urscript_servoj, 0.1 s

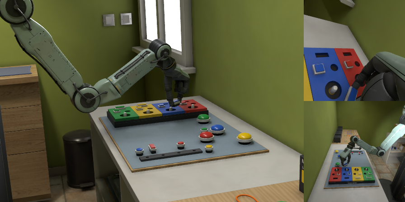R joints -24 26 97 19 -91 -28, 603 328 100, 0 -1 -100, 53 85 0, 25, tips 19 25 148, 20 84 150, 8 54 76, -13 52 68. Torso joints 611. Base. Camera 678 -1611 572, -9 97 -24, 100 8 -5
servoj([-0.4244, 0.4559, 1.6866, 0.3385, -1.5854, -0.4902])
rq_move(200)
set_thumb([0.019, 0.025, 0.148])
set_index([0.020, 0.084, 0.150])
set_middle([0.008, 0.054, 0.076])
set_ring([-0.013, 0.052, 0.068])
set_torso([0.611])
set_base([0.000, 0.000, 0.0000])

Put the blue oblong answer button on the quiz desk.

servoj([-0.5025, 0.4308, 1.7271, 0.2075, -1.5434, -0.2973])
rq_move(234)
set_thumb([0.020, 0.038, 0.146])
set_index([0.022, 0.071, 0.148])
set_ring([-0.013, 0.051, 0.068])
set_base([0.000, 0.000, 0.0002])
